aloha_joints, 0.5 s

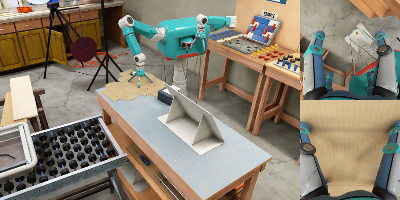R joints -17 124 -27 126 -85 33 54, 235 -510 -2, 2 0 -100, -88 48 -1, 126, tips 0 -94 110, 97 0 108, 0 99 106, -95 0 109. L joints 112 21 -65 86 -70 99 2, 349 -52 276, 0 0 -100, 0 -100 0, 126, tips 0 73 123, 73 0 123, 0 -73 123, -73 0 123. Torso joints 440. Base. Camera 2046 -1214 1067, -77 34 -54, 40 92 0
[1.946, 0.363, -1.127, 1.508, -1.223, 1.731, 0.043, 1.00, 0.000, 0.073, 0.123, 0.073, 0.000, 0.123, 0.000, -0.073, 0.123, -0.073, 0.000, 0.123, -0.304, 2.157, -0.471, 2.206, -1.479, 0.581, 0.946, 1.00, 0.000, -0.094, 0.110, 0.097, 0.000, 0.108, 0.000, 0.099, 0.106, -0.095, 0.000, 0.109, 0.440, 0.000, 0.000, 0.000]

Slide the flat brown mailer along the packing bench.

[1.948, 0.359, -1.128, 1.501, -1.223, 1.732, 0.040, 1.00, 0.000, 0.073, 0.123, 0.073, 0.000, 0.123, 0.000, -0.073, 0.123, -0.073, 0.000, 0.123, -0.347, 2.107, -0.389, 2.305, -1.658, 0.642, 1.153, 1.00, 0.000, -0.091, 0.111, 0.093, 0.000, 0.112, 0.000, 0.094, 0.109, -0.089, 0.000, 0.114, 0.439, 0.000, 0.000, 0.000]
